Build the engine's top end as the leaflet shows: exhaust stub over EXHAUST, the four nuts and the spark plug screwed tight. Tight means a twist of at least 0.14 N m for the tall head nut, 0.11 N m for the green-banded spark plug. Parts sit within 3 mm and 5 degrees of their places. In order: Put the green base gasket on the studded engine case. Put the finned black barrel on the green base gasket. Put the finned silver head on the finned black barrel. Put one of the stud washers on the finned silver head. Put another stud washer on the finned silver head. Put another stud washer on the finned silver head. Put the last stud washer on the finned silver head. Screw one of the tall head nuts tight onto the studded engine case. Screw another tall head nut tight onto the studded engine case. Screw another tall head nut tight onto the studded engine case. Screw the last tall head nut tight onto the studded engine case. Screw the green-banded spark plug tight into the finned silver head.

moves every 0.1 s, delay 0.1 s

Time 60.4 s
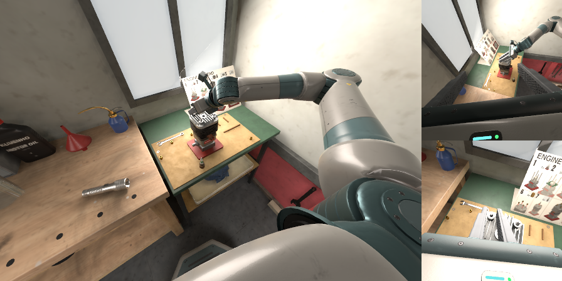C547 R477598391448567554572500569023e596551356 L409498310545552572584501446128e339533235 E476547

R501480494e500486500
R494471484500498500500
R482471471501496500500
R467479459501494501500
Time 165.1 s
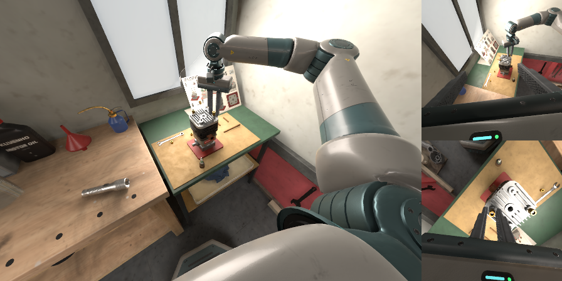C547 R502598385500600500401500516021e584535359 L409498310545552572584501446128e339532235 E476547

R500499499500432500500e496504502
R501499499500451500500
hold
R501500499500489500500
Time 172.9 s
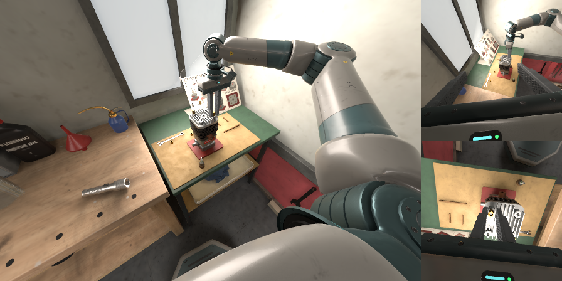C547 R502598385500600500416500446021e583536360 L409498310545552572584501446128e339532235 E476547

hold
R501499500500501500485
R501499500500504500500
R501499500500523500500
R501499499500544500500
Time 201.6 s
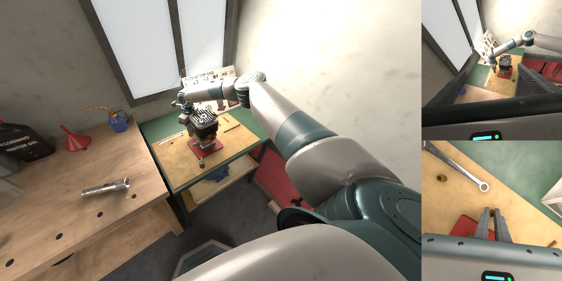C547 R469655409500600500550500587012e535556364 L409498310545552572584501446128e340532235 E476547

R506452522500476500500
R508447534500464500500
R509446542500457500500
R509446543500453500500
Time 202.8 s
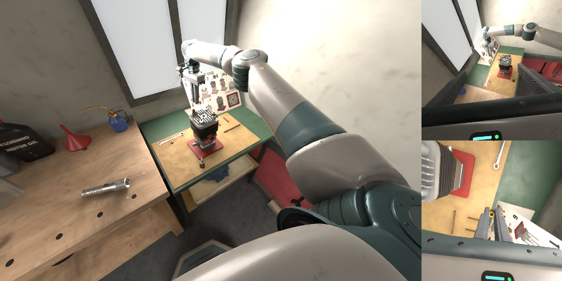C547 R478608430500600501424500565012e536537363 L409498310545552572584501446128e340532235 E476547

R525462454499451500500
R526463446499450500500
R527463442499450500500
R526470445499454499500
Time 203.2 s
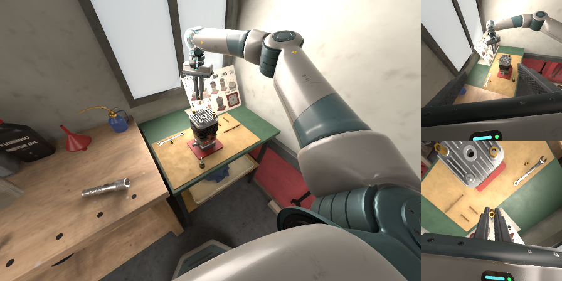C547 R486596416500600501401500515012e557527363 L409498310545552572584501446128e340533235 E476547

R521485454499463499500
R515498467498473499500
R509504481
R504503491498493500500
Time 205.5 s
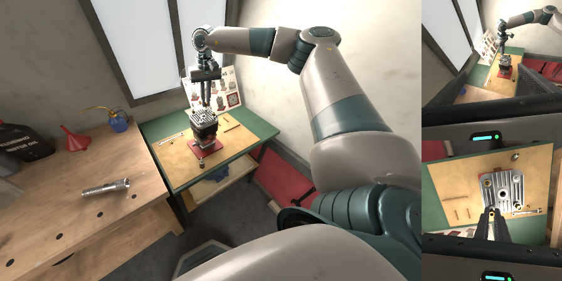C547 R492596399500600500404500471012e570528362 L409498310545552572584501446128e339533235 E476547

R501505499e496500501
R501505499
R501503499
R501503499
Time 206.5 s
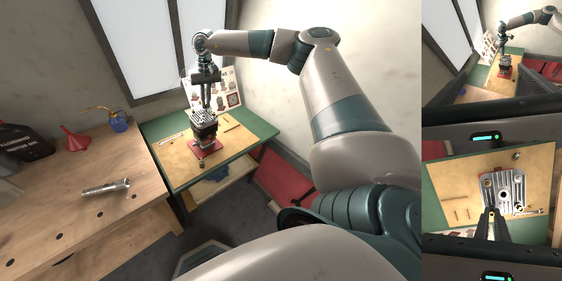C547 R492598400500600500404500471012e569528362 L409498310545552572584501446128e339533235 E476547

R500501498500544500500
R500501498500561500500
R500501498500567500500e496494499
R500501499500569500500
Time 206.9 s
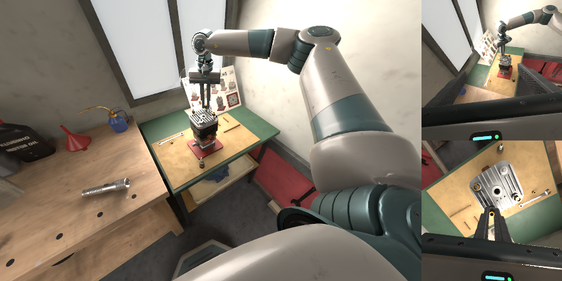C547 R492598400500600501404500526012e569527361 L409498310545552572584501446128e339533235 E476547

R500501498499570500500
R500501499500570500500e495493499
R500501499500570501500
R500501499500570501500
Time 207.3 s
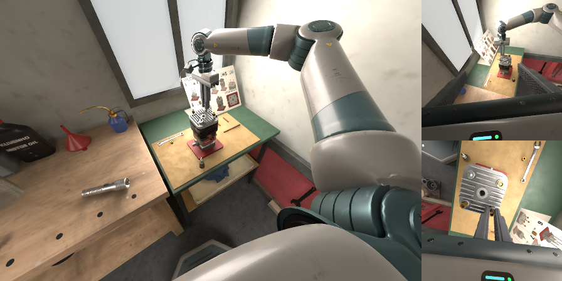C547 R492598400501600500450500587012e568524361 L409498310545552572584501446128e339533235 E476547

R500501499500571501500e495493499
R500502499500571501500
R500502499500571501500
R500502499500570500500e494491498
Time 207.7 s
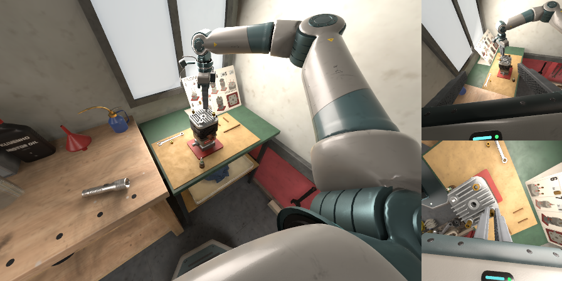C547 R492598400500600500526500597012e568521360 L409498310545552572584501446128e339533235 E476547

R500502500500570500500
R500502500500570500500
R500501499500571500500
R500501499500571501500e495489497
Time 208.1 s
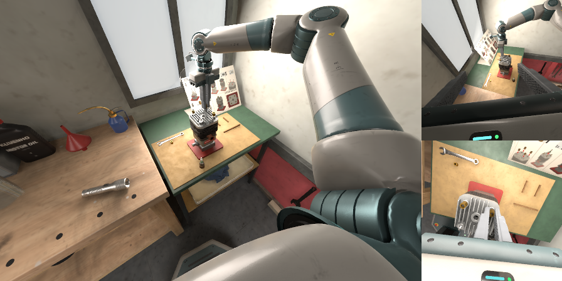C547 R492598400500600500587500550012e566518359 L409498310545552572584501446128e339533235 E476547

R501501499500571501500
R501501499500570500500
R501501499500570500500
R500501499500570500500
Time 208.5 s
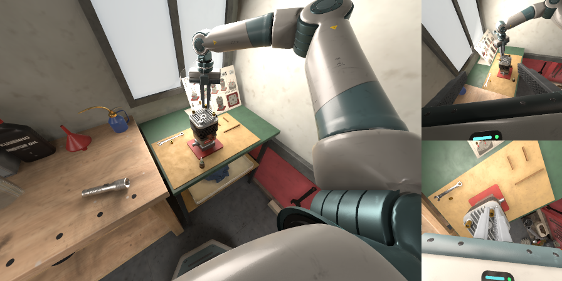C547 R493598400500600500596500474012e565514358 L409498310545552572584501446128e339533235 E476547

R500501499500571500500e491488496
R500501499500571500500
R501501498500571500500
R501501498500570500500
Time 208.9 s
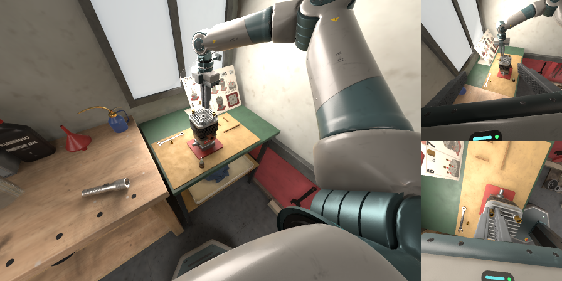C547 R492598400500600500549500413012e563509357 L409498310545552572584501446128e339532235 E476547

R501502498500567500500
R501501498500549500500
R501502499500528500514
R501502499500511500509
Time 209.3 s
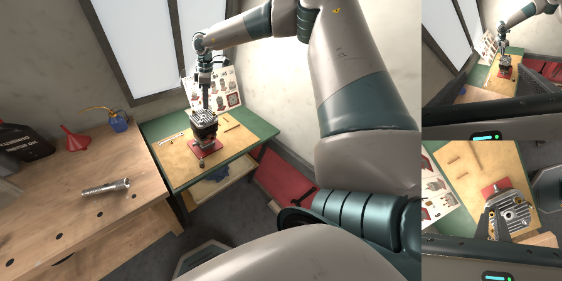C547 R493598400500600500492500400014e562505355 L409498310545552572584501446128e339532235 E476547

R501501499500500500500
R501499499500478500500e503511505
R501498499500456500500e509524510
R501499499500440500500
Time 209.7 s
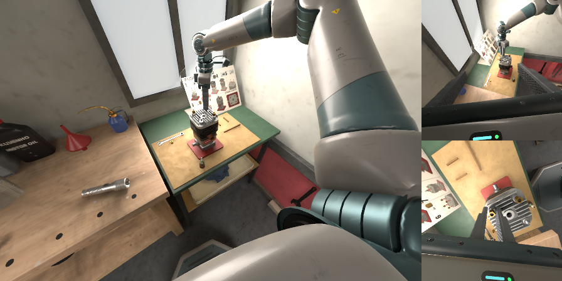C547 R492598399500600500509500400021e563508356 L409498310545552572584501446128e340532235 E476547

R502500500500433500500
R501499500500430500500
R501499499500429500500
R500499499500428500500
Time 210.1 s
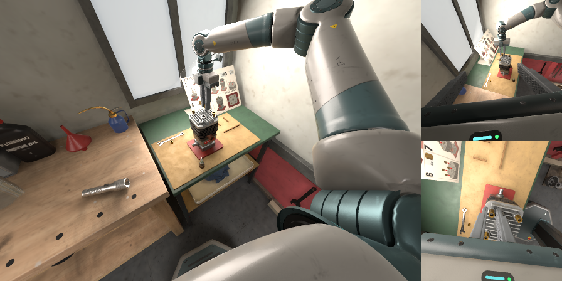C547 R492599399500600500576500435021e566515358 L409498310545552572584501446128e339533235 E476547

R501499499500428500500
R501499499500429501500e501512504
R501499499500429500500
R501499499500429500500
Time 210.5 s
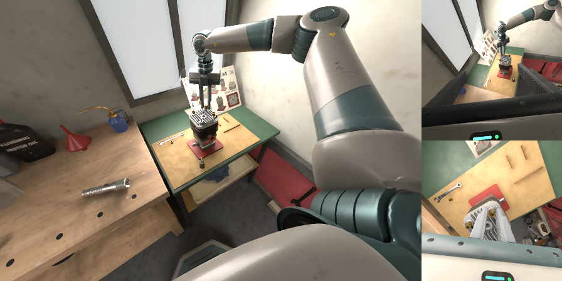C547 R492599399500600500600500510021e567519360 L409498310545552572584501446128e339533235 E476547

R501499499500428500500
R501499499500428500500
R501499499500429500500e499510503
R501499499500429500500
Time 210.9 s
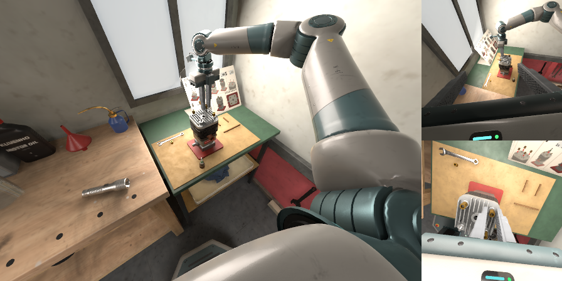C547 R493598399500600500562500579021e568523360 L409498310545552572584501446128e339533235 E476547

R501499499500429500500
R501499499500428500500
R501499499500428500500e498507502
R501499499500429500500
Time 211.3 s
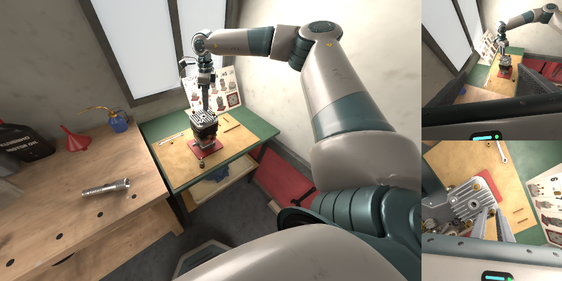C547 R493598399500600500486500599021e569526361 L409498310545552572584501446128e339533235 E476547

R500499499500429500500
R500498499500429500500
R501499499500428500500
R501499499500428500500
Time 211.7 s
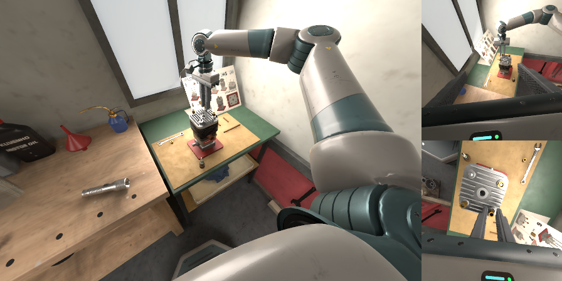C547 R492598399500600500419500559021e569528362 L409498310545552572584501446128e339533235 E476547

R501499499500428500500e497506502
R501499499500429500500
R500499499500433500500
R500499499500451500500
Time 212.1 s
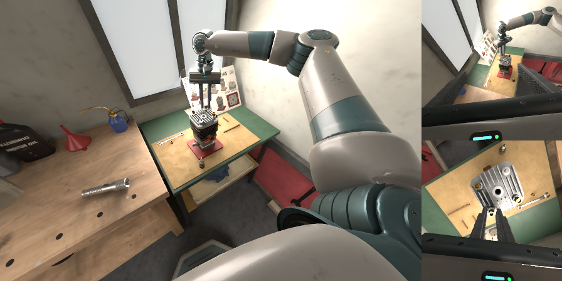C547 R492598399500600500401500483021e570530362 L409498310545552572584501446128e339532235 E476547

hold
hold
hold
hold
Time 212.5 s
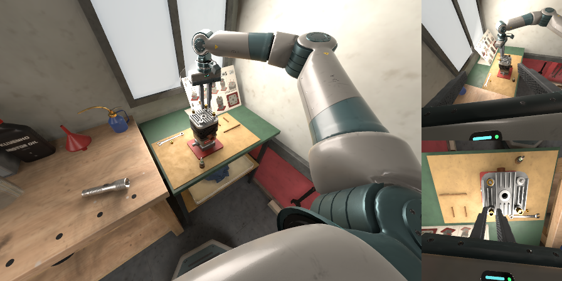C547 R492598399500600500408500460021e570531362 L409498310545552572584501446128e339532235 E476547

R501499499
R501499499500500500485
R502499499
R501499499500512500500
R501499498500533500500
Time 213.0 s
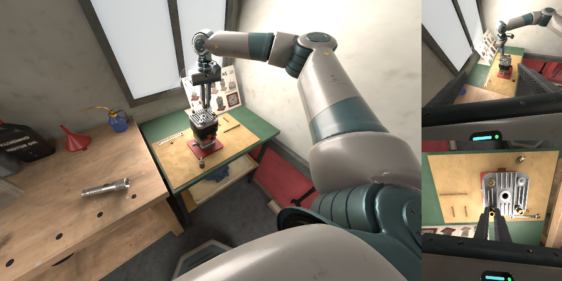C547 R492598399500600500408500460012e569531362 L409498310545552572584501446128e339532235 E476547

R501499499500553500500e496495500
R501499499500565500500
R501499499500570500500
R501499499500571500500
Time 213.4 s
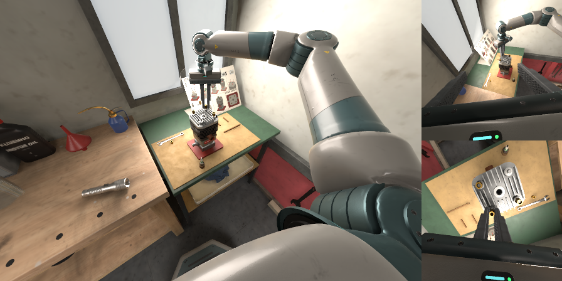C547 R493598399500600500401500516012e569529362 L409498310545552572584501446128e339533235 E476547

R501499499500571500500e496493499
R501499499500571500500
R501499499500571500500
R500499499500571500500e494492499
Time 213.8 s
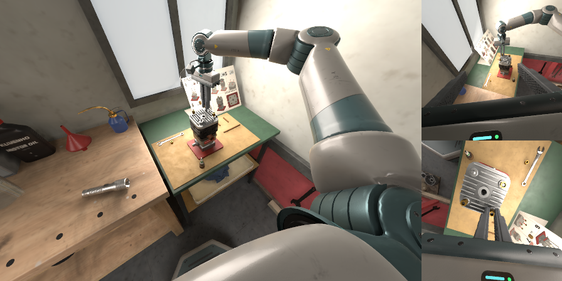C547 R493598399500600500443500582012e569527361 L409498310545552572584501446128e339533235 E476547

R500499499500571500500
R500499499500571500500
R500499499500572500500
R501499499500572500500e496491498
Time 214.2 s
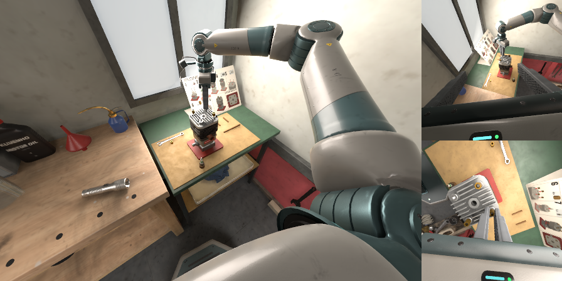C547 R492598399500600500519500598012e568524361 L409498310545552572584501446128e339533235 E476547

R501499499500572500500
R501499499500571500500
R500499499500571500500
R500499499500571500500e494490498
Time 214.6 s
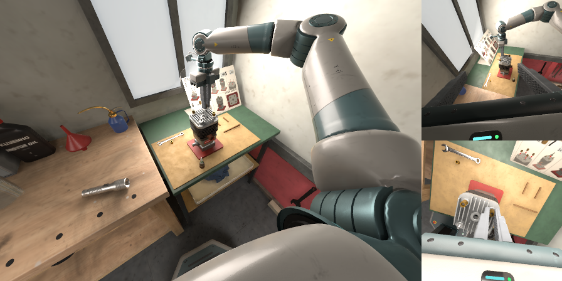C547 R493598399500600500584500554012e568521360 L409498310545552572584501446128e339532235 E476547

R500499499500571500500
R500499499500571500500
R501499499500571500500
R501499499500571500500e492488497
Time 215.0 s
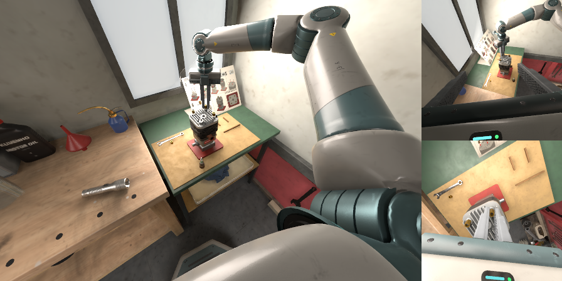C547 R492598399500600500599500487012e567518359 L409498310545552572584501446128e339533235 E476547

R501499499500572500500
R501499499500572500500
R501499499500572500500
R501499499500571500500
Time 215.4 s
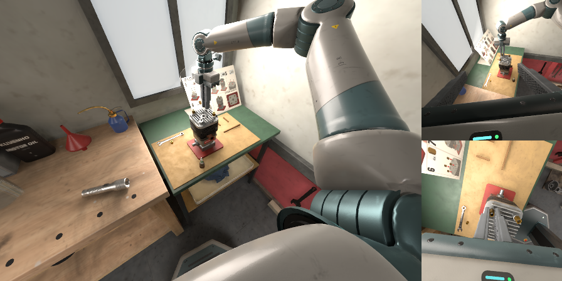C547 R493598399499600500551501414012e566512358 L409498310545552572584501446128e339532235 E476547

R501499499499559500500
R501499499499538500500
R501499499500519500514
R501499499500507500509
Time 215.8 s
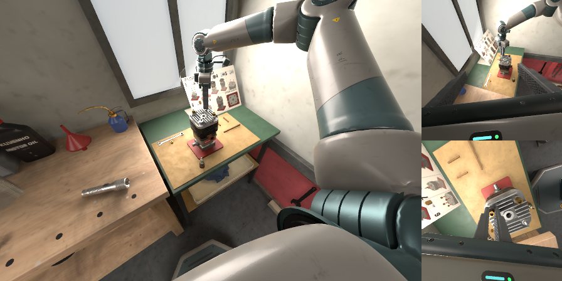C547 R492598400500600500493500400012e564510357 L409498310545552572584501446128e339532235 E476547

R501499499500490500500
R501499499500466500500e499506503
R501500499500446500500
R501500499500435500500
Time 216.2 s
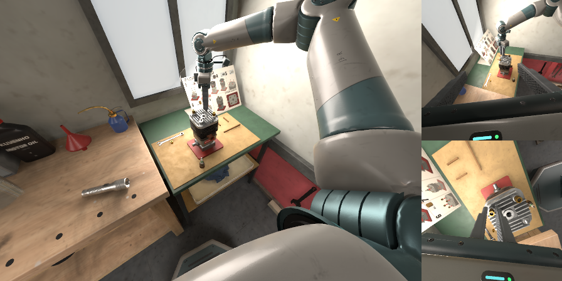C547 R492598399500600500510500400021e565511357 L409498310545552572584501446128e340532235 E476547

R501499499500431500500
R501499499500429500500
R501499499500428500500
R501499499500428500500e500512504
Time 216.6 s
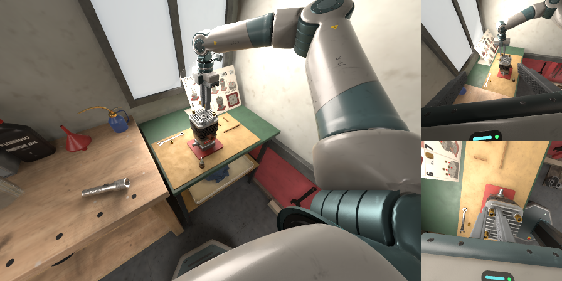C547 R492598399500600500577500436021e567516359 L409498310545552572584501446128e339532235 E476547

R501499499500429500500
R501499499500429500500
R501500499500429500500
R501499499500429500500
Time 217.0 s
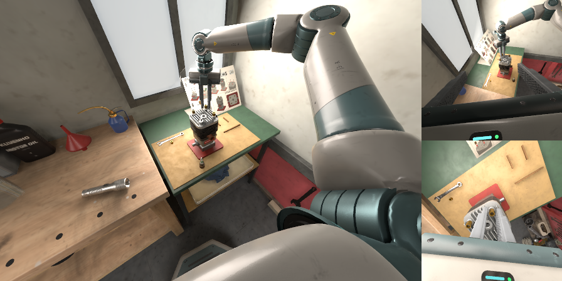C547 R492598399500600499599500511021e567520360 L409498310545552572584501446128e339532235 E476547

R501499499500428500500e500511503
R501499499500428500500
R501499499500428500500
R501500499500429501500
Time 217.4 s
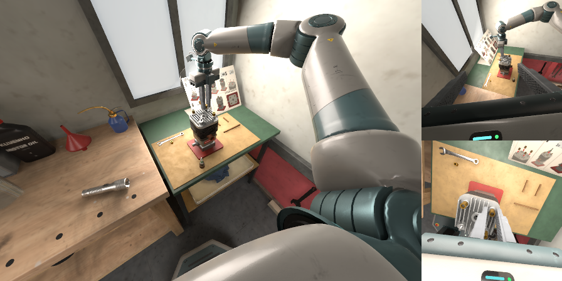C547 R492598399501600500561500579021e568523361 L409498310545552572584501446128e339532235 E476547

R501500499500429501500e499510503
R501499500500429500500
R501499499500429500500
R501499499500429500500
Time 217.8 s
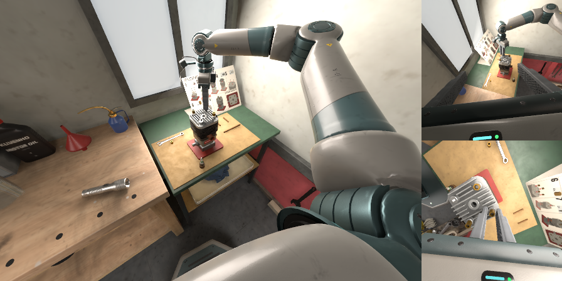C547 R492598399500600500485500599021e569526361 L409498310545552572584501446128e339532235 E476547

R501499499500428500500e499508502
R501499499500428500500
R501500499500428500500
R501500499500429500500
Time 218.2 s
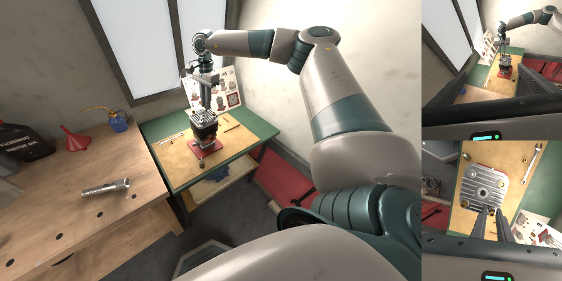C547 R493598399500600500418500558021e569529362 L409498310545552572584501446128e339533235 E476547

R501499499500429500500e497506502
R501499499500429500500
R500499499500440500500
R501499499500462500500
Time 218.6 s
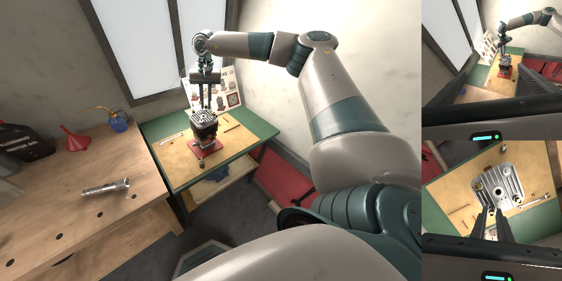C547 R493598399500600500402500482021e570531362 L409498310545552572584501446128e339533235 E476547

hold
hold
hold
hold
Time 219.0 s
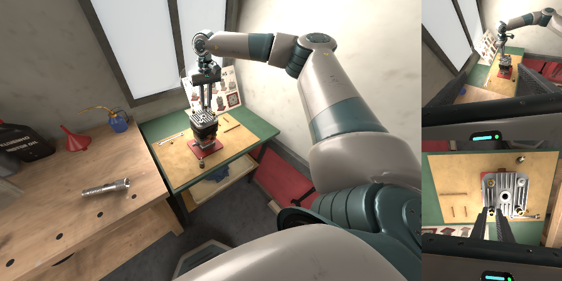C547 R493598399500600500409500459021e570531362 L409498310545552572584501446128e339533235 E476547

R500499499500500500485
R500499500500504500500
R500499500500522500500
R500499499500544500500
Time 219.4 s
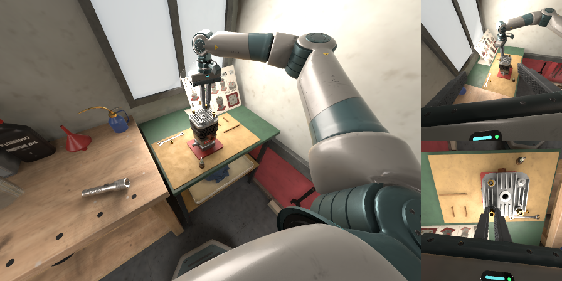C547 R493598399500600500408500462012e569531362 L409498310545552572584501446128e339533235 E476547

R500500499501560500500e497494499
R501500499501568500500
R501500499500570500500
R501500499500571500500
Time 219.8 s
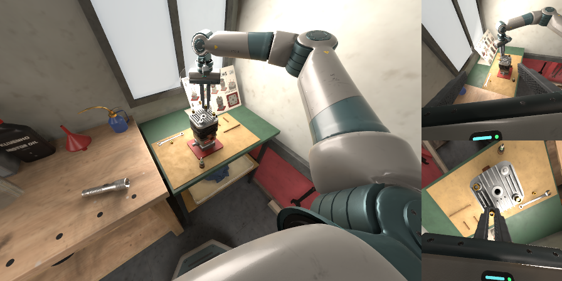C547 R492598399500600500403500525012e569529362 L409498310545552572584501446128e339533235 E476547

R501500499500571500500e496493499
R501500499500572500500
R501500499500572500500
R501500499500571500500
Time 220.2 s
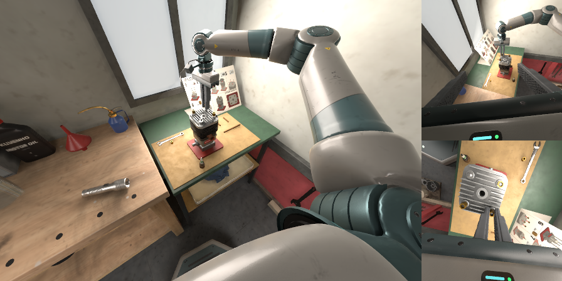C547 R492598400500600500451500587012e569526361 L409498310545552572584501446128e339532235 E476547

R501500499500571500500e496492499
R501500499500571500500
R501500499500572500500
R501500499500572500500
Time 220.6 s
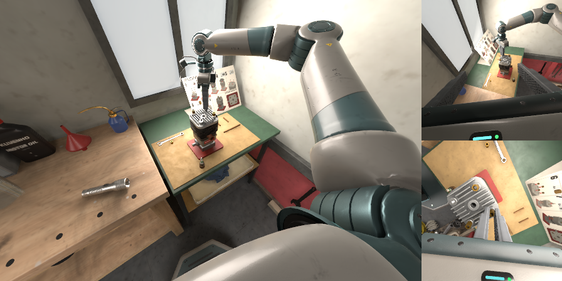C547 R492598400500600500529500596012e568524361 L409498310545552572584501446128e339533235 E476547

R501500498500572500500e495491498
R501500499500571500500
R501500499500571500500
R501500499500571500500
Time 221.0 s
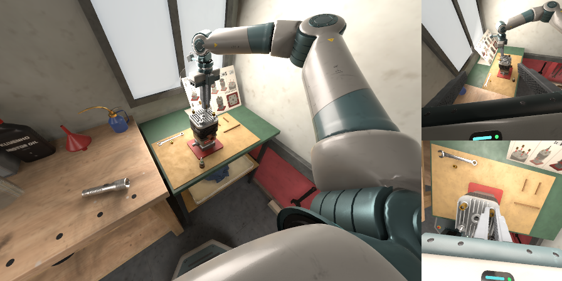C547 R492598400500600500589500545012e568520360 L409498310545552572584501446128e339532235 E476547

R501500499500571500500
R501500499500571500500e493489498
R500500499500572500500
R500500499500572500500
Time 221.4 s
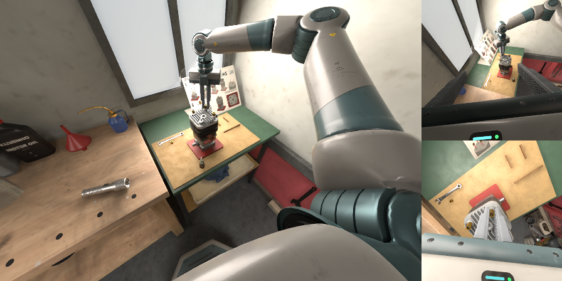C547 R492598400500600500595500468012e567517359 L409498310545552572584501446128e339532235 E476547

R500500499500572500500
R500500499500571500500e493488496
R500500499500571500500
R500500499500568500500
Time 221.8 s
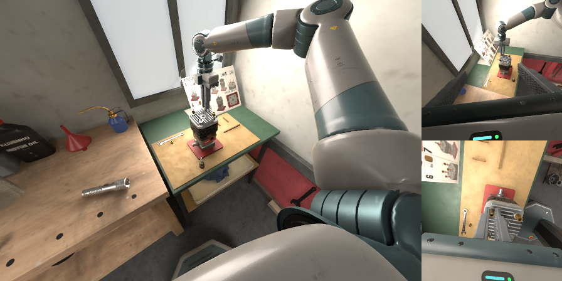C547 R492599400500600500542500409012e565513358 L409498310545552572584501446128e339533235 E476547

R500500499500549500500
R500500499500528500515
R500500499500511500509
R500500499500499500500
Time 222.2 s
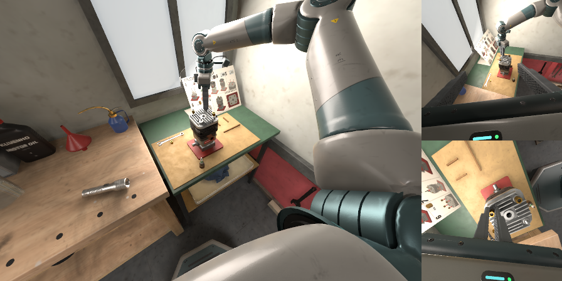C547 R492599400500600500491500400027e564511357 L409498310545552572584501446128e339533235 E476547

R501499499500478500500
R501498499500456500500
R502498499500440500500e502512504
R501499499500432501500
